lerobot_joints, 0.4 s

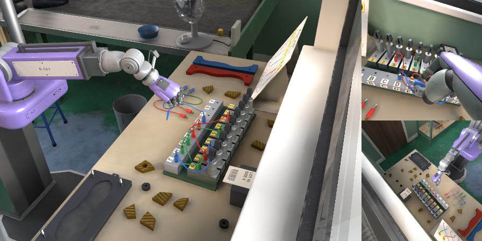R joints -8 97 41 5 -54 29, 694 144 173, 10 40 -91, 97 -23 0, 0, tips 15 36 121, 16 60 122, 7 33 70, -8 29 64, -17 31 56. Torso joints 590. Base. Camera 1186 -884 962, -34 72 -61, 92 40 -4
{"j1.pos": -8.5, "j2.pos": 96.6, "j3.pos": 41.2, "j4.pos": 5.4, "j5.pos": -53.6, "j6.pos": 28.6, "grip.pos": 0, "thumb_x.pos": 14.9, "thumb_y.pos": 36.3, "thumb_z.pos": 121.4, "index_x.pos": 16.0, "index_y.pos": 60.2, "index_z.pos": 121.8, "middle_x.pos": 6.8, "middle_y.pos": 32.8, "middle_z.pos": 70.1, "ring_x.pos": -8.2, "ring_y.pos": 28.7, "ring_z.pos": 64.1, "little_x.pos": -17.3, "little_y.pos": 31.2, "little_z.pos": 56.4, "t1.pos": 589.9, "forward.pos": 0.0, "left.pos": 0.0, "turn_left.pos": 0.0}

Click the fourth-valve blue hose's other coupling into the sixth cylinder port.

{"j1.pos": -5.5, "j2.pos": 86.9, "j3.pos": 32.1, "j4.pos": 29.0, "j5.pos": -50.2, "j6.pos": -1.3, "grip.pos": 0, "thumb_x.pos": 16.4, "thumb_y.pos": 49.3, "thumb_z.pos": 116.4, "index_x.pos": 18.0, "index_y.pos": 46.4, "index_z.pos": 117.8, "middle_x.pos": 6.8, "middle_y.pos": 32.4, "middle_z.pos": 70.2, "ring_x.pos": -8.2, "ring_y.pos": 28.5, "ring_z.pos": 63.4, "little_x.pos": -16.2, "little_y.pos": 31.1, "little_z.pos": 57.6, "t1.pos": 589.9, "forward.pos": -0.1, "left.pos": 0.2, "turn_left.pos": 0.0}
